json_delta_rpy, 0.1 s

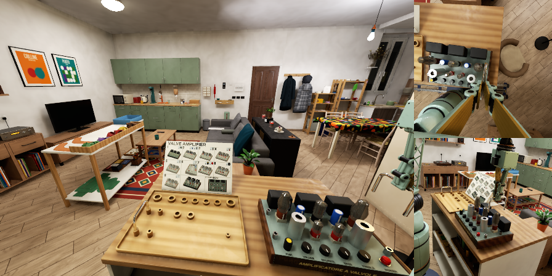R 260 -511 1202, 2 2 -100, -44 -90 -3, 8. Base. Head -17 20. Camera 69 183 1485, 90 -27 -34, -29 -96 0

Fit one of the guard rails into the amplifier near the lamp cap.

{"arm": {"position": {"x": -1.0, "y": -1.5, "z": -25.2}, "grip": 0.00}}
